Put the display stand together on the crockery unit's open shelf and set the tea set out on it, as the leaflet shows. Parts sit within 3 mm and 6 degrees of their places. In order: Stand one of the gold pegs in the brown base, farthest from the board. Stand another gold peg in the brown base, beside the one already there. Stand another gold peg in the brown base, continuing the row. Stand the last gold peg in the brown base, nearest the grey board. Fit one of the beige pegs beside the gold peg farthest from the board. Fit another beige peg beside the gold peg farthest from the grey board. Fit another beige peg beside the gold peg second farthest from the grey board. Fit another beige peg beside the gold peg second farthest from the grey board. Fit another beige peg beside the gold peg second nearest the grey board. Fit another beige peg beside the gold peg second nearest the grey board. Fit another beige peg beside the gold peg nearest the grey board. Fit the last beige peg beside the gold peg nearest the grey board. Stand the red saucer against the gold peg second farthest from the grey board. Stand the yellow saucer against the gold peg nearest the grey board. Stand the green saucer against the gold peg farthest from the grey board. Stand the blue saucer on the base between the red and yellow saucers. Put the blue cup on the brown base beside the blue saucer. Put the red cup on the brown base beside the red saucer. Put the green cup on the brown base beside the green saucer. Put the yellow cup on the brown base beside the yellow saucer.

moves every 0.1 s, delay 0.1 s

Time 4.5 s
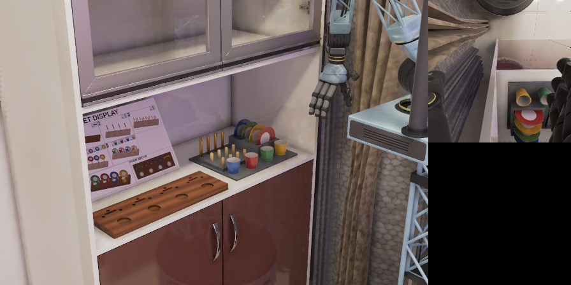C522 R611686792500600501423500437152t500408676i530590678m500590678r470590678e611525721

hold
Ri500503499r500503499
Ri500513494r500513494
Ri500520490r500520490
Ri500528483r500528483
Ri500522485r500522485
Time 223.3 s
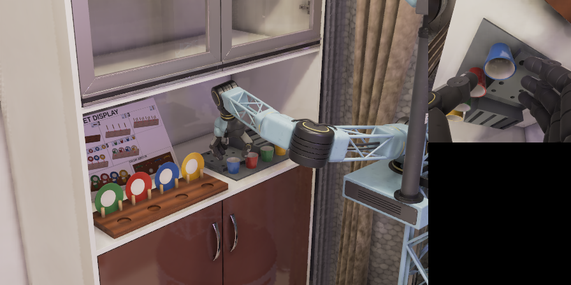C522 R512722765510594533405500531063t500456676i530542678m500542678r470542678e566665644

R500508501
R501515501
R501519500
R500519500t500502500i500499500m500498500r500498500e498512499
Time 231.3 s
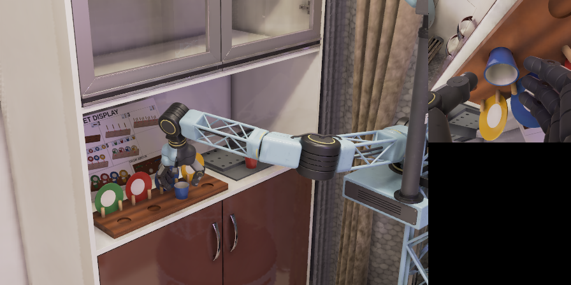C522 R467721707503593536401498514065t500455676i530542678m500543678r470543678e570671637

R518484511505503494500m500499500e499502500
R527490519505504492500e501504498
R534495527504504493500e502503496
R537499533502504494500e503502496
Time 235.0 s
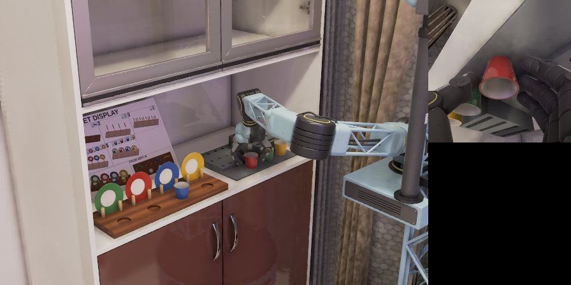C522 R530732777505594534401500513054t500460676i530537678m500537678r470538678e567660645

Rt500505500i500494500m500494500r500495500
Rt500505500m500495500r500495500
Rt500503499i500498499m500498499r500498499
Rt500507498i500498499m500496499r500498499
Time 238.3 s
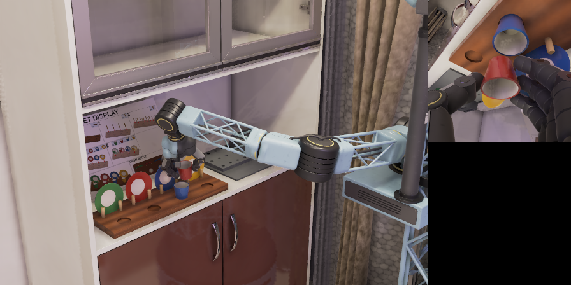C522 R465713711509586550401506509045t500466676i530528678m500535678r470529677e566673641

R468503470496498503500t500506499e486497520
R469506469493498503500t500505499m500493499
R470510468491498503500t500503499i500501500r500501500
R474515470490498504500
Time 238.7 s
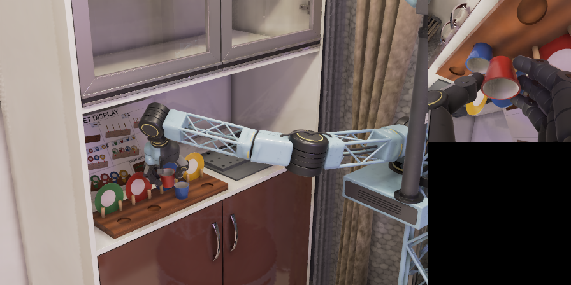C522 R452715697506589545400503507045t500466676i530527678m500535679r470528677e560672650

R479520474490499503500t500502499m500493499r500502500
R486522482492499502500e493506511
R492519491495499502500t500505499m500492498r500500501e497509502
R497512497t500507499i500499500m500491498r500498500
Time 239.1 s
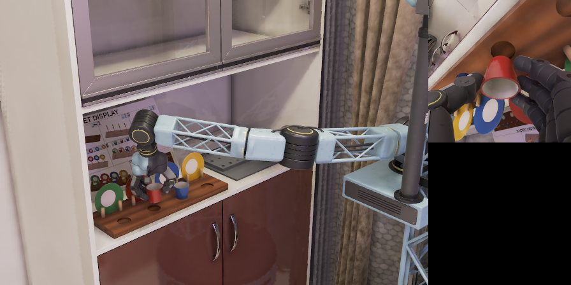C522 R444724687502593536400501505046t500465676i530528678m500534679r470530678e557674655

Rt500509498i500498499
hold
R501499500t500507499m500492499
Rt500505499i500501500m500492499
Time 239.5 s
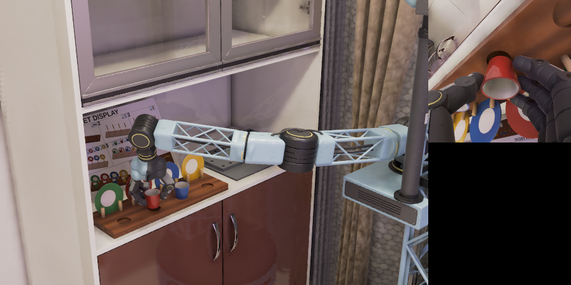C522 R443726687501594534400500505045t500466676i530526677m500535679r470528678e557674655

R501501500t500504499m500492498r500501500
R503503500502500501500t500503499m500492498
R503504500502500502500t500502499m500493498
R502504499r500501500
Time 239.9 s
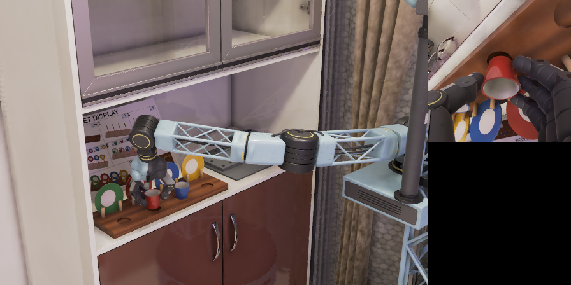C522 R444727687500593536400499505046t500466676i530527677m500535679r470529678e559675652

R501505501t500505499m500491498r500499500
R500506501t500508498i500499500m500491498
R500506500t500510498i500498500m500490498r500497499
R501503500501500500500
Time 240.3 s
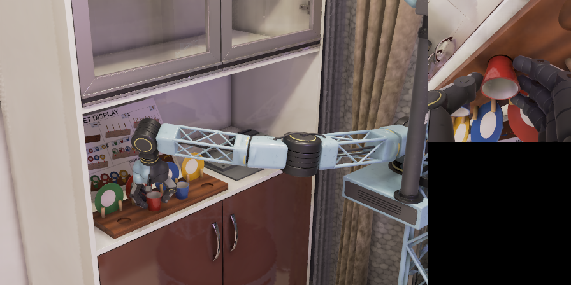C522 R444729687500593536400498505045t500466676i530527677m500534678r470528678e559676651

R501501500t500508498m500491498
R500500500500500500500t500506499i500501500m500491498r500501500
Rt500505499i500501500
hold
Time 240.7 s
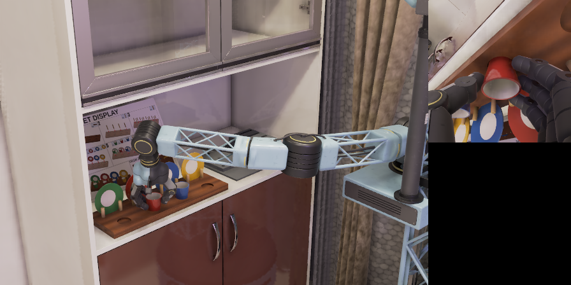C522 R444730687500593536400498505045t500467676i530526677m500535679r470527677e559677651

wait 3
Rt500504499m500494499
Rt500501500m500499500
Rt500499500m500501500
Ri500501500r500501500
Rt500499500i500502500m500501500r500502500
Rt500499500
Rt500496500i500504500m500504500r500504500
Rt500491500i500511501m500506500r500509501
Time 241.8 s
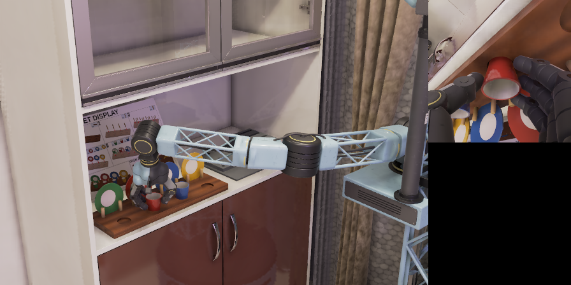C522 R444730687500593536400498505050t500464676i530528677m500538679r470530677e559677651

Rt500490500i500514501m500508499r500512501
Rm500505499r500510500
Rt500496500m500502499r500507500
Ri500503500m500499500
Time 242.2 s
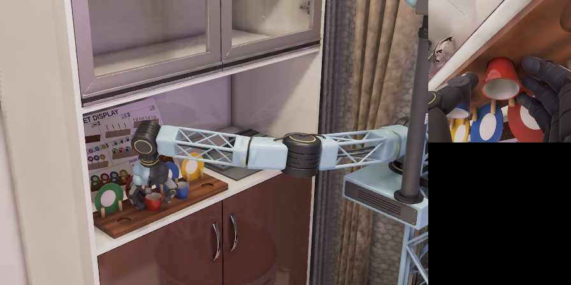C522 R444730687500593536400498505065t500456676i530541678m500544678r470541678e559677651

R501498500
R501492500
R500486500
R500483500
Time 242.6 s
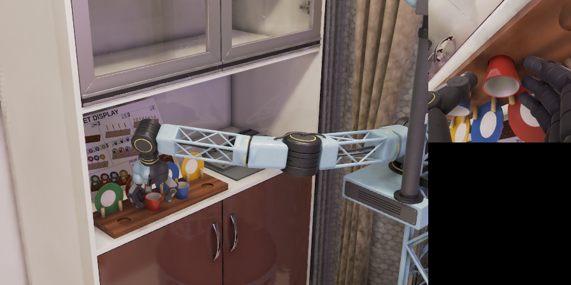C522 R444727687500593536400498505064t500455676i530543678m500543678r470543678e559675651

R500483501
R502482502
R505483506501500500500
R514485514503500499500
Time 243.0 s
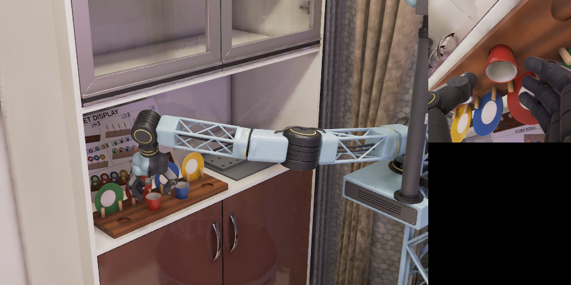C522 R445720688500593537400498505064t500455676i530543678m500543678r470543678e560671652

R523488522504500499500m500499500e512499478
R530492529504500498500e516502474
R534496533504501498500e517503474
R536498535503501497500e516500478
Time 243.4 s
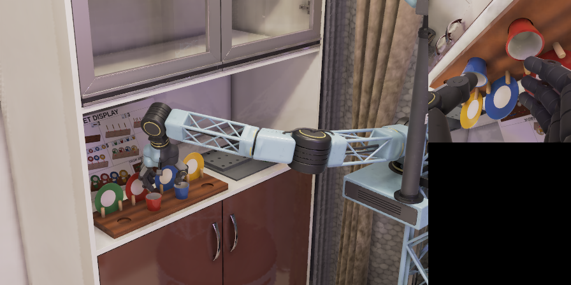C522 R456716699501591541400499505064t500455676i530543678m500543678r470543678e566670642

R538499534502500496500e514498482
R538499534501500496500e511497486
R538500533499501496500e510497489
R537501532498501496500e507494493
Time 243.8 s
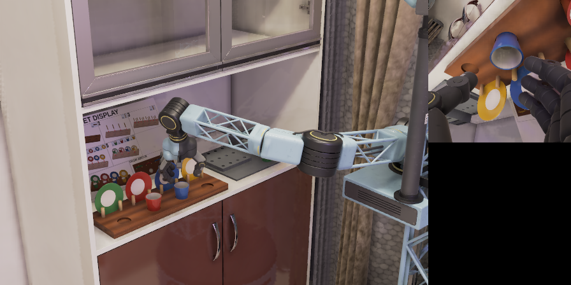C522 R472716713506591541400504505064t500455676i530543678m500543678r470543678e572669635

R536502531498500495500e506494495
R536503530498500495500e505495496
R536503532497500496500e504492498
R537503534497499497500e503489500
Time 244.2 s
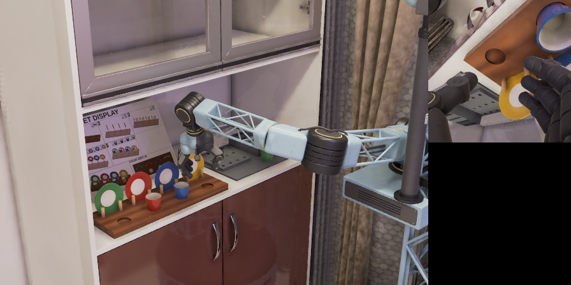C522 R489718728511593536401510504064t500455676i530543678m500543678r470543678e574665633

R537503535497499498500e502490501
R536504535497498498500e501491502
R534504536498498499500e500489504
R534504539498497501500e500487505
